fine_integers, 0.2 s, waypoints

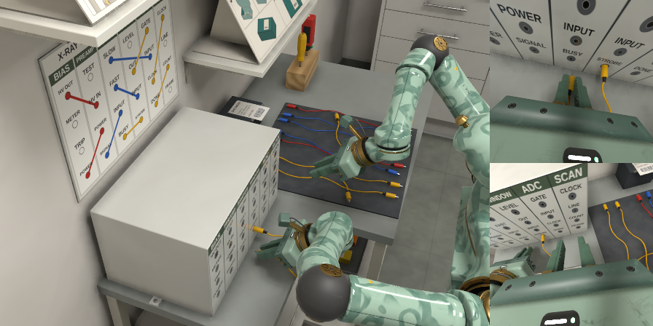R 526 -102 1023, 77 -1 -64, -2 -100 -1, 26. L 594 86 889, 77 0 -64, -1 -100 -1, 12. Base. Camera 322 895 1891, 28 -71 -65, -93 -37 0
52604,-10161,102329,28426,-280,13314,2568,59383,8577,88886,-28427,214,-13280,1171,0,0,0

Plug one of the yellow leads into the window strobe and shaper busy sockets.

52579,-10198,102368,28421,-284,13320,2568,59661,8567,88777,-28418,202,-13282,26,13,3,1
